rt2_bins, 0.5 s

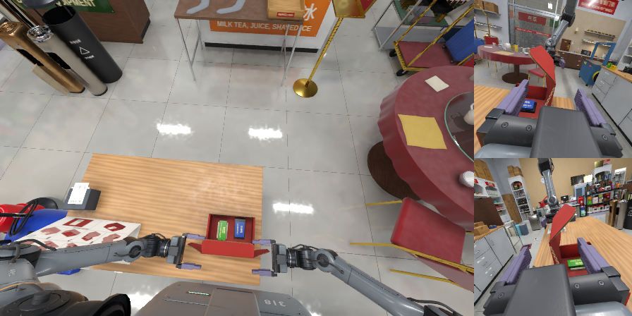R 90 -80 1013, -6 100 0, 100 6 0, 94. L 83 143 1012, 0 -100 0, -100 0 0, 94. Base. Head 6 69. Camera 215 6 1769, 36 4 -93, 10 -100 0

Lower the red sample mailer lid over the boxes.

0 146 151 129 128 128 126 0 147 106 129 128 128 131 1 128 128 128 128 128
